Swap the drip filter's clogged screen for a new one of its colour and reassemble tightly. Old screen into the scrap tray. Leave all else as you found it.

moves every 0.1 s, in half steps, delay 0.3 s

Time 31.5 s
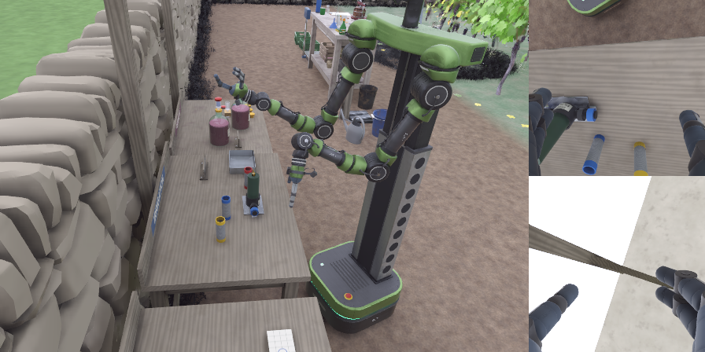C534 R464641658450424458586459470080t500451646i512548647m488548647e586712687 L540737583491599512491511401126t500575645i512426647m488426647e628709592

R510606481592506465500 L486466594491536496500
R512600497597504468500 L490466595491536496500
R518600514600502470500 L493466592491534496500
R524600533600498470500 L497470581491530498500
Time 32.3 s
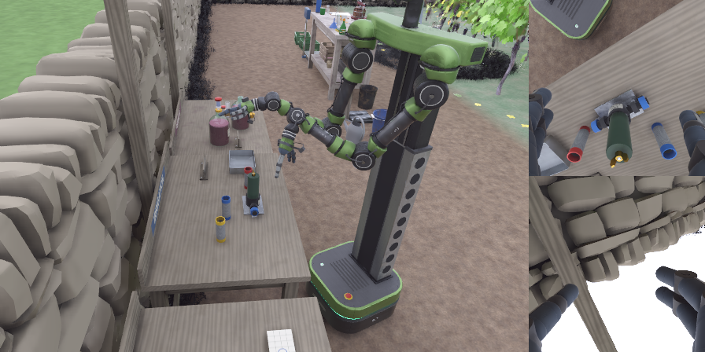C534 R467686655426514434563478425080t500451646i512548647m488548647e595714688 L533726615499600502449501414126t500575645i512426647m488426647e619704606

R573602589586490446500
R588590594580490440500
R601578593570488434500
R608562581558490433500
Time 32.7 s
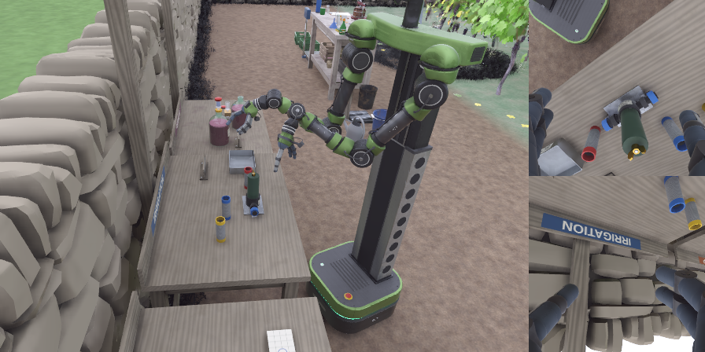C534 R475707668439565455564507423080t500451646i512548647m488548647e595714688 L533724620500600500444500417126t500575645i512426647m488426647e618703608

R608548564544492436500
R594532541528494446500
R574520523517498459500
R546510510506500474500
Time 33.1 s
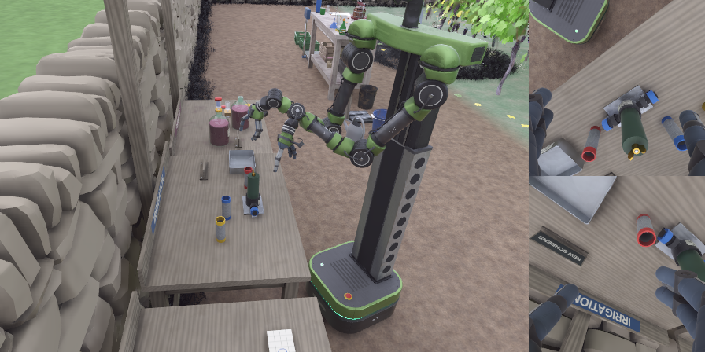C534 R492723685472595487573513433080t500451646i512548647m488548647e595714688 L533725620500600500444500417126t500575645i512426647m488426647e618703608

hold
R508500500501500496500
hold
R501498498
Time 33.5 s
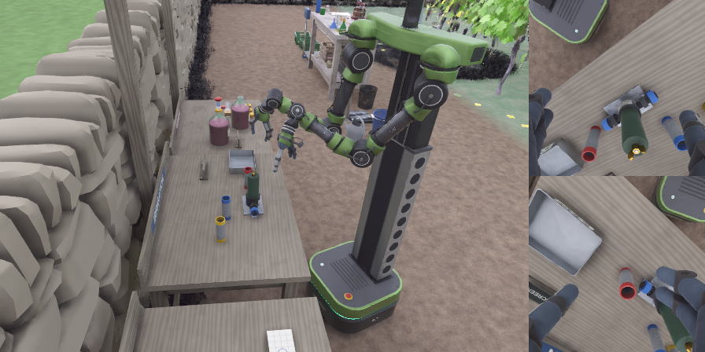C534 R506728691498600500576501436080t500451646i512548647m488548647e595714688 L533725620500600500444500417126t500575645i512426647m488426647e618703608

hold
hold
R501498498 L504496499
L506496499
R501496498
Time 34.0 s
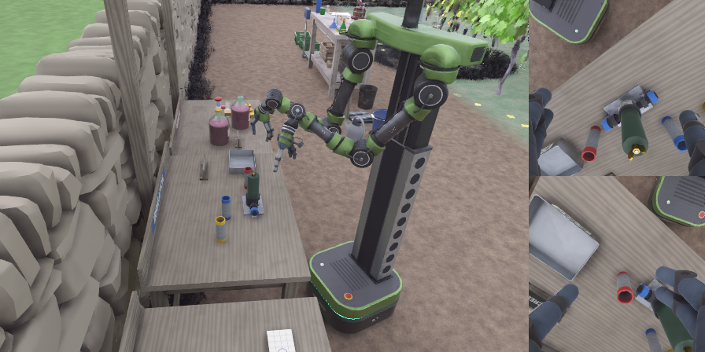C534 R506728691500600500576500436080t500451646i512548647m488548647e595714688 L533725620500600500444500417126t500575645i512426647m488426647e618703608

hold
hold
hold
B501500499
B506504493
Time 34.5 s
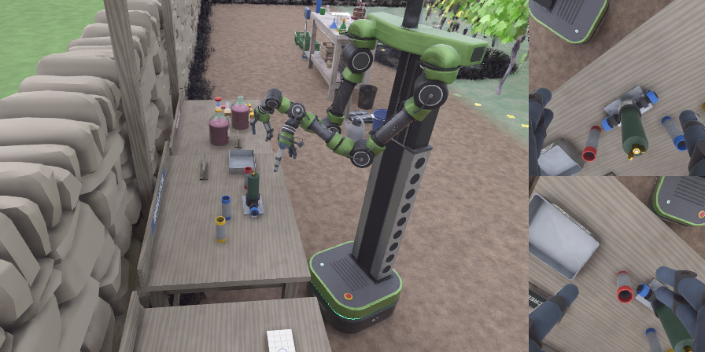C534 R506728691500600500576500436080t500451646i512548647m488548647e594714688 L534724620500600500444500417126t500575645i512426647m488426647e618703608

B516511480
B529518466
R497500490 B539524455
B546528447
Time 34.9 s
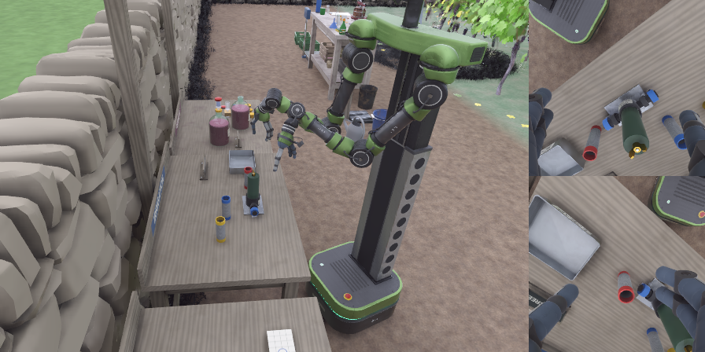C534 R506728692500600500575500434080t500451646i512548647m488548647e594714687 L533724621500600500443500418126t500575645i512426647m488426647e618703608

B550530442
B550530441
B547529444
L507496505 B541525451
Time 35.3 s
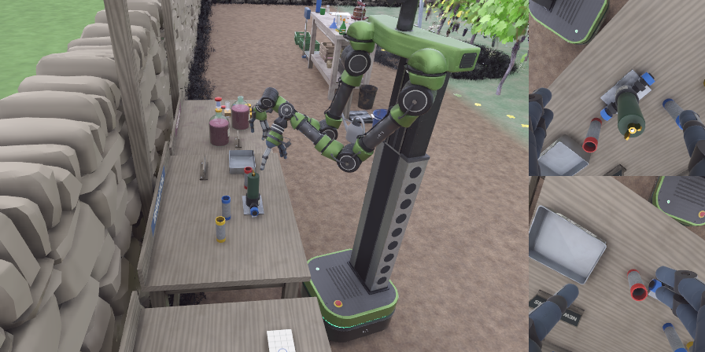C534 R502727695500600500565500424080t500451646i512548647m488548647e589714680 L518724621500600500431500427126t500575645i512426647m488426647e602703597

B532519461
B521513474
B509506488
hold
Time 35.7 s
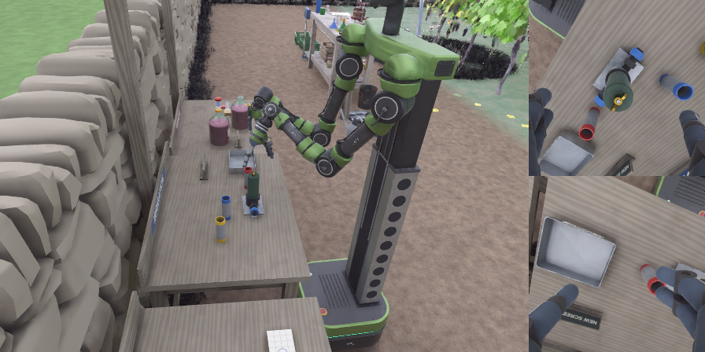C534 R498728700501600500552500415080t500451646i512548647m488548647e582714671 L502724625500600500421500439126t500575645i512426647m488426647e581703587

hold
hold
hold
hold
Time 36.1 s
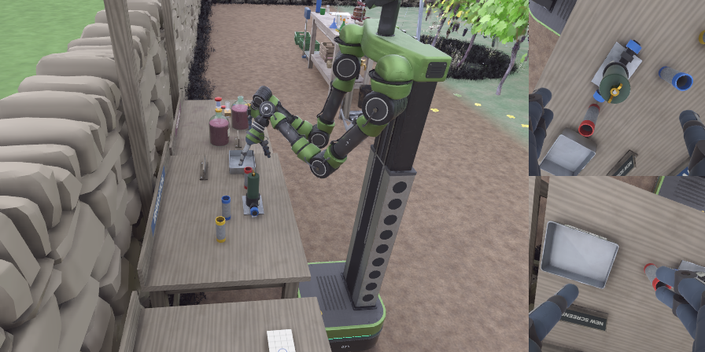C534 R498728702500600500549500413080t500451646i512548647m488548647e580714669 L499724626500600500419500442126t500575645i512426647m488426647e575703586

hold
hold
hold
hold
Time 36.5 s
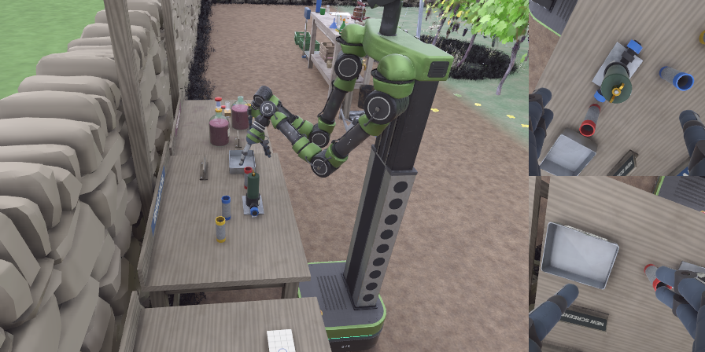C534 R498728702501600500549500413080t500451646i512548647m488548647e580714669 L499724626500600500419500442126t500575645i512426647m488426647e575703586

hold
hold
hold
E506503
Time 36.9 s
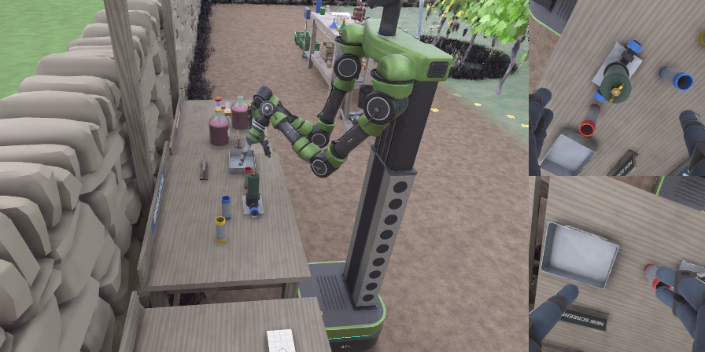C534 R498728702500600500549500413080t500451646i512548647m488548647e580714669 L499724626500600500419500442126t500575645i512426647m488426647e575703586

E527515
E557532
E585547
E595553
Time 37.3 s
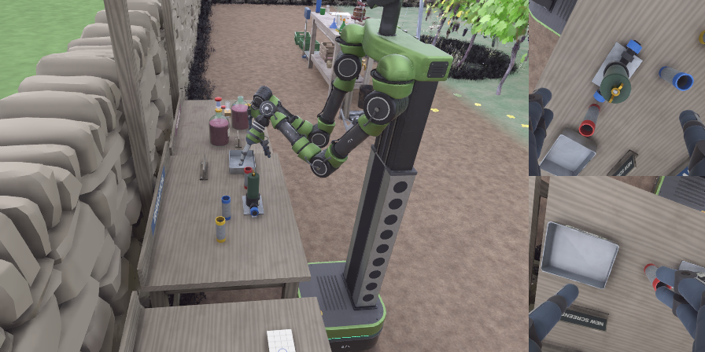C534 R498728702501600500549500413080t500451646i512548647m488548647e580714669 L499724626500600500419500442126t500575645i512426647m488426647e575703586

E584547
E555531
hold
hold
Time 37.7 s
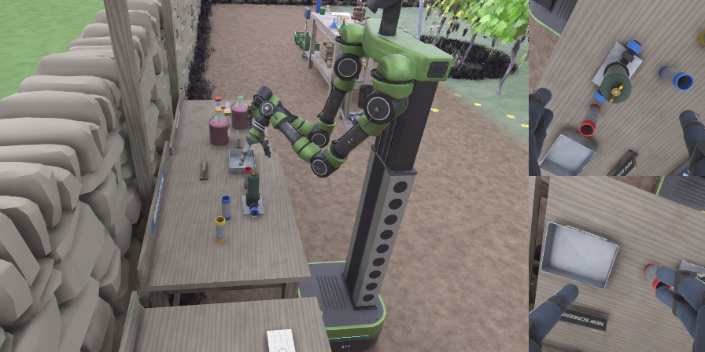C534 R498728702500600500549500413080t500451646i512548647m488548647e580714669 L499724626500600500419500442126t500575645i512426647m488426647e575703586

hold
hold
hold
hold
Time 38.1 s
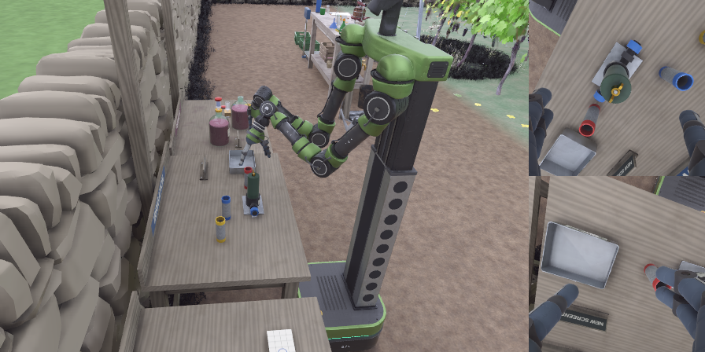C534 R498728702500600500549500413080t500451646i512548647m488548647e580714669 L499724626500600500419500442126t500575645i512426647m488426647e575703586

L502510500500516500500
L500520502500536500500
L498528504500560500500
L498528504500578500500
L498528504502588500500
L498526504502588502500
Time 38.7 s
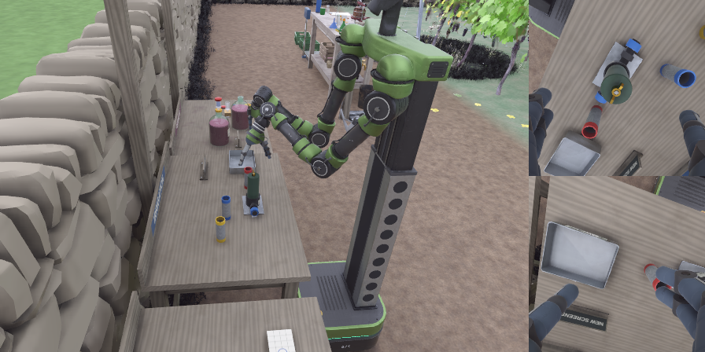C534 R498728702500600500549500413080t500451646i512548647m488548647e580714669 L499726627501600500414500449126t500575645i512426647m488426647e576704585

L498526504502574502500
L498524504502554502500
L498518502502532502500
hold
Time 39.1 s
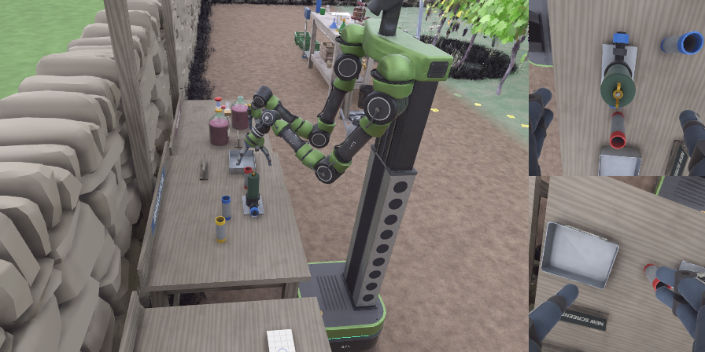C534 R498728702500600500549500413080t500451646i512548647m488548647e580714669 L498731628501600499400501497126t500575645i512426647m488426647e579707579

L502502498500504500500
hold
hold
L526500496
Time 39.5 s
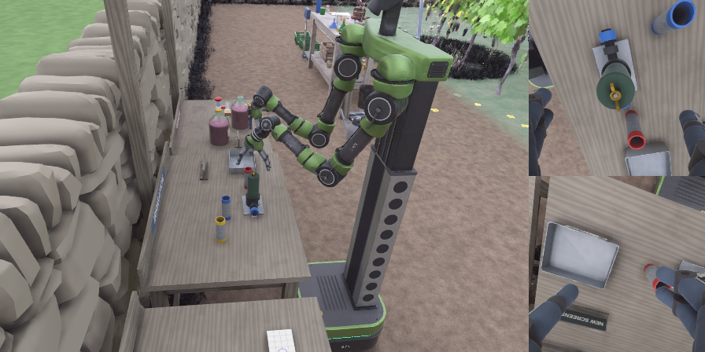C534 R498728702500600500549500413080t500451646i512548647m488548647e580714669 L498735629500600500402500522126t500575645i512426647m488426647e581708577

L552500493
L581502490
L599504489
L603518488
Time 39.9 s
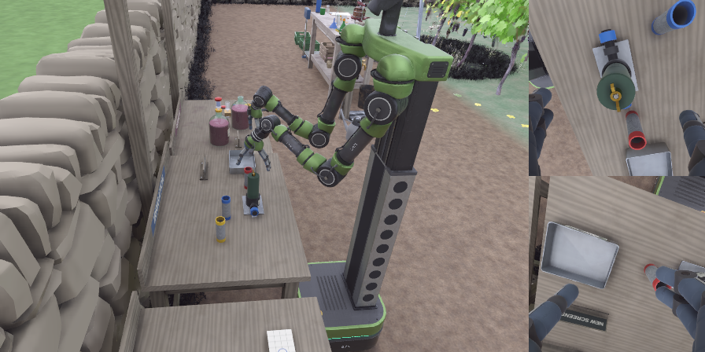C534 R498728702500600500549500413080t500451646i512548647m488548647e580714669 L498735629500600500402500522126t500575645i512426647m488426647e581708577

L593532489
L564546492
L530548497
L499536506
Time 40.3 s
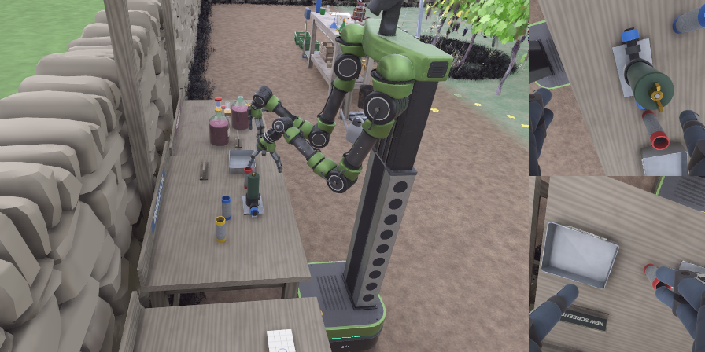C534 R498728702500600500549500413080t500451646i512548647m488548647e580714669 L514736627500600500402500522126t500575645i512426647m488426647e592713571

L483518514
L477504514
L479498510
L480498506
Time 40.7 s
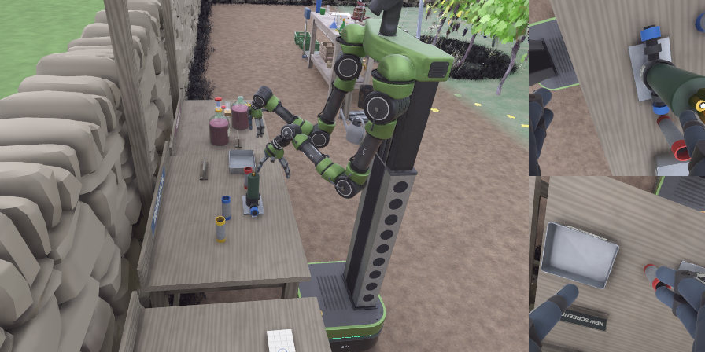C534 R498728702500600500549500413080t500451646i512548647m488548647e580714669 L521744627500600500402500522126t500575645i512426647m488426647e598715567

L480498502
L478498496t500504498
L475498490t500505498
L478498478
